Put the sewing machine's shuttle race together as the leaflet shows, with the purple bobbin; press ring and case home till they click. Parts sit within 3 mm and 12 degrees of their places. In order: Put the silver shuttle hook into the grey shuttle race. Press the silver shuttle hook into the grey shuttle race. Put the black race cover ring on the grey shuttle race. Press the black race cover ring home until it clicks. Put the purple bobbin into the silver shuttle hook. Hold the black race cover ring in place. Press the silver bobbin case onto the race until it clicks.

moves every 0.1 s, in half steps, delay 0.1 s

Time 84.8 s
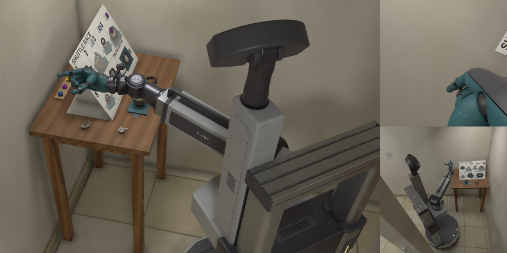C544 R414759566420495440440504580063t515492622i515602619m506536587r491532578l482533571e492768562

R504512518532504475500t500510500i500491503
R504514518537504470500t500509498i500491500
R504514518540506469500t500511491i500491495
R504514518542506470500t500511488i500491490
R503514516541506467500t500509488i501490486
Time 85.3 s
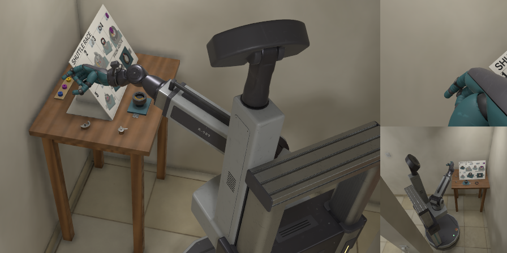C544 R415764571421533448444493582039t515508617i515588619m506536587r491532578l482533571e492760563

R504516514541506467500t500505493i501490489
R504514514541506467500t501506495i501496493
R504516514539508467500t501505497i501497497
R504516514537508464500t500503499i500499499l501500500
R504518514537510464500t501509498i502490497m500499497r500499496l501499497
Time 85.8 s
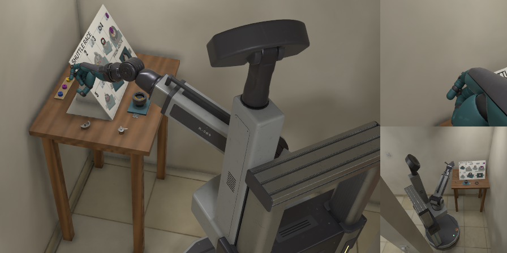C544 R417770575437573475444479580023t516519606i516577605m506536587r491532578l482533571e487750557

R503520516535512463500t500501500i500499500m500500501r500500499l501500500
R505524516534518463500m500500501l500500501
R507528517529524463500r500500501
R508534520521532469500t500498500
R509540524512542477500
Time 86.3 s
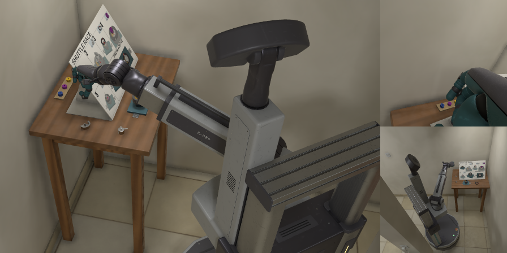C544 R419778581462592507453474584021t516520606i517576605m506536587r492531578l482532570e477748548

R509546528502548488500
R511550531492550497500
R511554531484548503500
R512556534478548503500
R513556532475546498500
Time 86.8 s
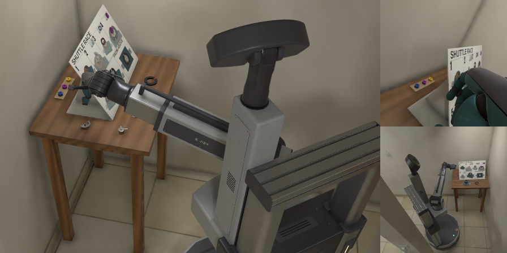C544 R422789587469594514488482598022t516519606i517576605m506536587r492531578l482532570e468754547

R511556529473544491500
R511554525476542484500
R511552523479540476500
R509550522484534472500
R508544522489530471500
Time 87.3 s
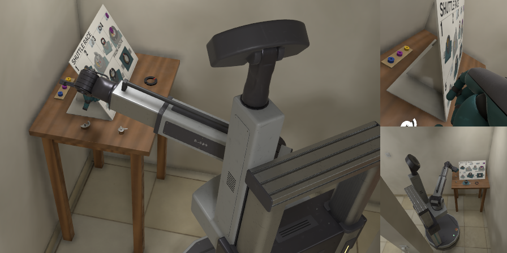C544 R425804594485599503526501597022t516519606i517576605m506536587r492531578l482532570e454759556

R505534516493522477500
R503520511497514484500
R503510505499508491500
hold
hold
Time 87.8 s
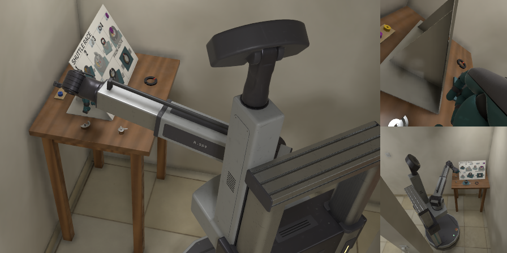C544 R427810596500600500541500591022t516519606i517576605m506536587r492531578l482532570e442764561

hold
hold
R501500503
R501500504
hold
R501500504
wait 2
R497506482
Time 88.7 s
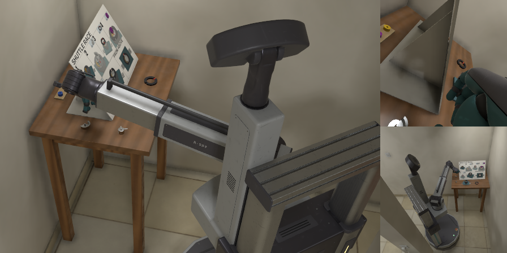C544 R427810597500600500540500591022t516519606i517576605m506536587r492531578l482532570e442764562

R489516463502500501500
R470534456503498499500
R455552466
R450562498498496499500
R458560530
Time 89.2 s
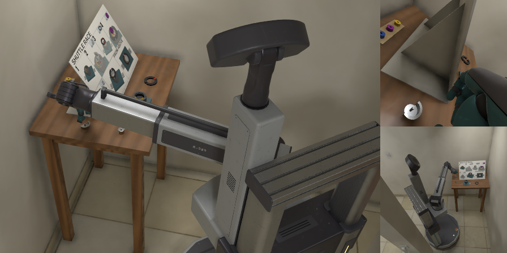C544 R421817589501600502540498592022t516519606i517576605m506536587r492531578l482532570e437770554

R475544542497498501500
R492524537497500501500
R501508523
hold
R501500503
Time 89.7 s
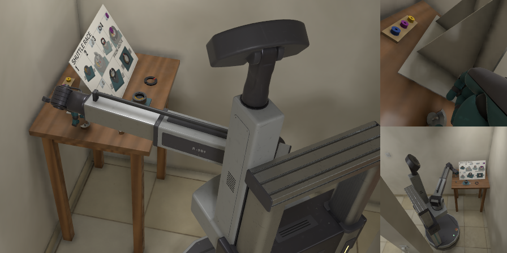C544 R415827596501600500538500592022t516519606i517576605m506536587r492531578l482532570e431778561

hold
hold
R504502501
R506508502
R508514501499502502500
R511518499
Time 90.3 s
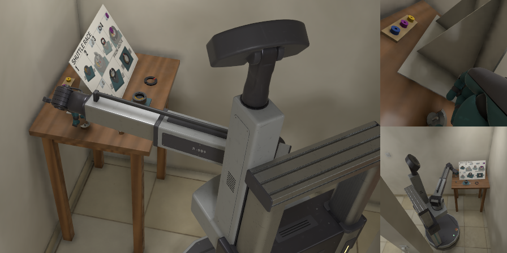C544 R415828596500600500538500592022t516519606i517576605m506536587r492531578l482532570e432779561

R511520499
R510522501
R508520501500502500500
R506518500
R502512501
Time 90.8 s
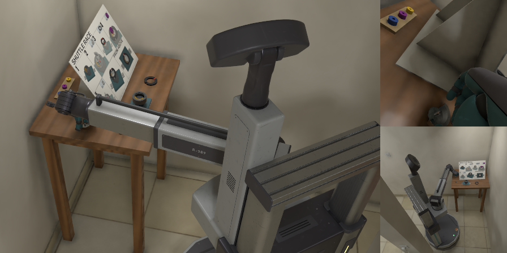C544 R418834595500600500540500592022t516519606i517576605m506536587r492531578l482532570e434785561

R501508503
R501504503
hold
Rt500501499i500498500
Rt501504498i501495500
hold
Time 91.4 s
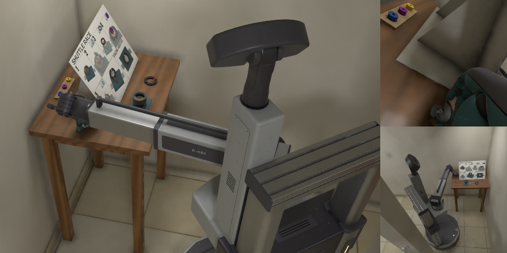C544 R418836595500600500540500592021t516520605i517575605m506536587r492531578l482532570e434786561

Rt501503499i500499500
Rt500503500i500496499m500500499r500500499l501500499
Ri500495498m500499497r500499496l501500497
Rt500504499i501494498m500498496
Rt500505499m500498496r500499496l501499497
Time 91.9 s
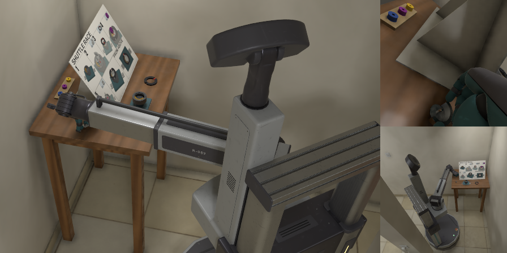C544 R418835595500600500540500592017t517522605i517572605m506535585r492531576l482532568e434785561

Rt500505498m500499496r500499496l501499497
Rt500506498i500496499m500499496r500499496l501500497
Rt500507498i501495499m500499496r500499496l501500497
hold
R500496500500496500500t500508498i501493498m500499496r500499496l501500497
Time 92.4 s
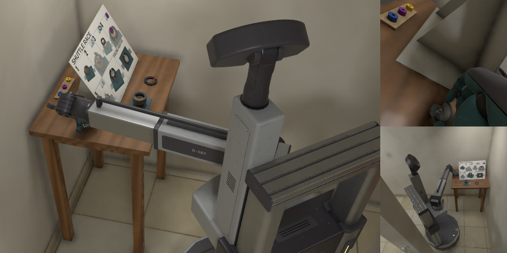C544 R418835595500600500540500592014t517523605i517571604m506533579r492529571l482531564e434785561

R501486496499492502500
R504476489501484504500t500509497i501490497m500499496r500500496l501500497
R506468481504474506500
R510458476506462508500t501509497m500500496r500500496l501500497
R515454475507454511500i502490496
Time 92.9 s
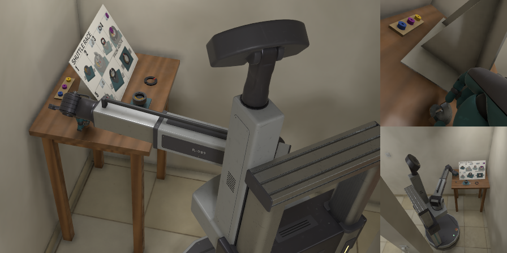C544 R418830592497600502525499597013t517523605i517571605m507532574r492529567l483531560e439782557

R522454480511452512500m500500497r499500497
R528454486513452513500
R534454494514454515500
R535456503516454516500
R539456515518454515500
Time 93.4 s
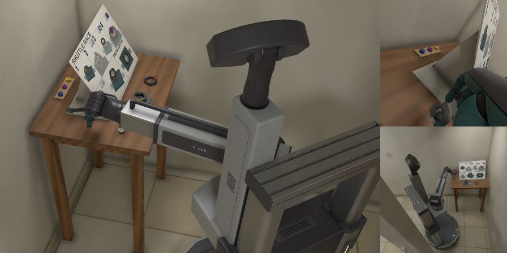C544 R425816588482598510479486597013t517523605i517571605m507532571r492529564l483531557e468774550

R541458529519454513500
R544460546518454508500
R544462563520454503500
R549468580522456499500
R555474588522456492500
